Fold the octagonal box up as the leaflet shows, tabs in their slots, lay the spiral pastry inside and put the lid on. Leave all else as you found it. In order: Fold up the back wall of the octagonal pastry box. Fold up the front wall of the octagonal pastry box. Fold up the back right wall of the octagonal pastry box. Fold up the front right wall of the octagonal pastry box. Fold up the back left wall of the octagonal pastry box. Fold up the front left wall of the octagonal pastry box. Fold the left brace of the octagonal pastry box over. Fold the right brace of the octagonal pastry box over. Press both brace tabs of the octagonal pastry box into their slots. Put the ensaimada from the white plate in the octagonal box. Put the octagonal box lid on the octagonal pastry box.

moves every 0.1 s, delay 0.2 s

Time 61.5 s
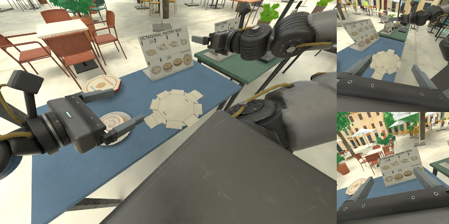C552 R536548390451519585587504550110e623510302 L472557298559533574576510435110e369534237

hold
B501500496
B502500486
B504500473
R502500500 B507500460
B509500448
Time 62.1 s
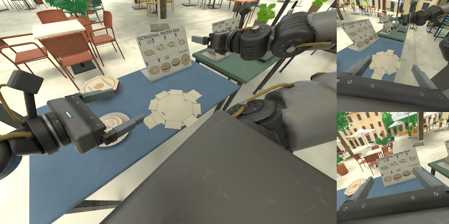C552 R536548390451519585587503550110e622510303 L472557298559533574576510435110e369534235

L501500501 B511499438
R501500500 B512499433
R501500500 B512499429
R501500500 B512499426
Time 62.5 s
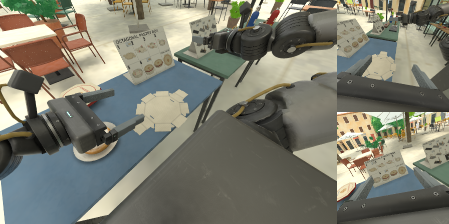C552 R536548390451519585587504550110e621510304 L472557298559533574576510435110e369534233

B512499427
B512499429
L500500500 B511499436
B510499445
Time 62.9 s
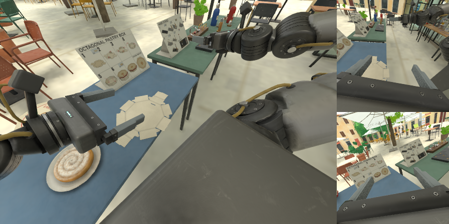C552 R537548390451518585587504550110e621510304 L472557299559533574576510435110e369534233

B508500456
R499499499 B506500467
R498499499 B503500479
L499500499 B501500492
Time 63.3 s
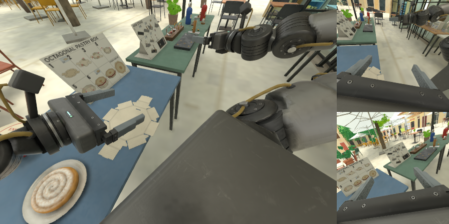C552 R537548390451519585587504550110e622510303 L472557299559533574576510435110e369534235

R498500499
hold
R499500500
hold
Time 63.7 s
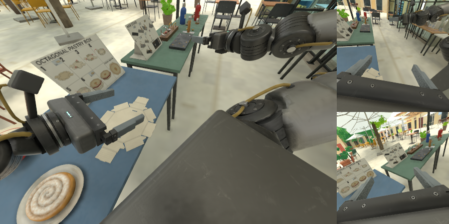C552 R536548390451518585587504550110e623510302 L472557298559533574576510435110e369534237

hold
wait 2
R499500500
R499503500499499501500
R497509499497499502500
